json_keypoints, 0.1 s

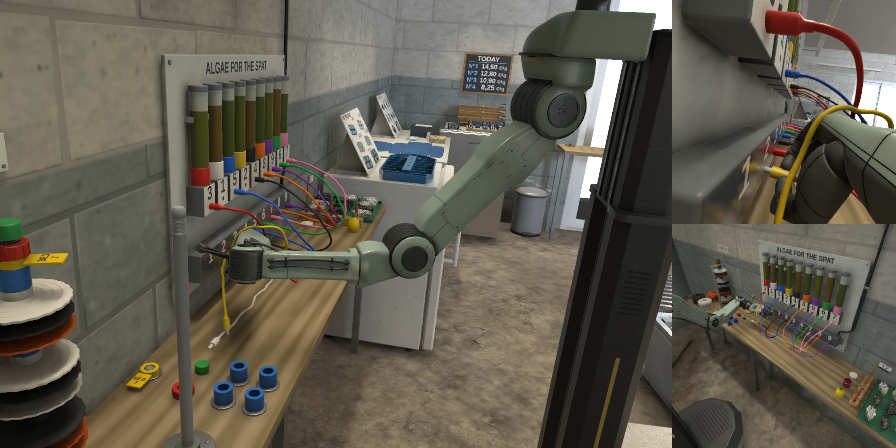R 756 19 876, 50 -48 -72, -12 -86 50, 1, tips 21 40 129, 25 67 131, 8 54 76, -13 52 67. Camera 252 1183 1400, 20 -93 -31, -97 -23 5
{"arm": {"points": [696.2, 77.2, 962.5, 757.6, 28.3, 871.1, 755.0, 9.9, 881.7], "thumb": [21.3, 39.7, 128.7], "index": [24.5, 66.6, 131.3], "middle": [8.1, 53.9, 75.7], "ring": [-13.4, 52.1, 67.0]}}

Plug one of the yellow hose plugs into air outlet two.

{"arm": {"points": [699.3, 77.4, 962.5, 760.3, 28.2, 871.1, 758.0, 11.0, 881.0], "thumb": [23.8, 55.7, 120.7], "index": [27.5, 51.1, 121.8], "middle": [8.1, 53.9, 77.2], "ring": [-13.4, 51.1, 68.5]}}
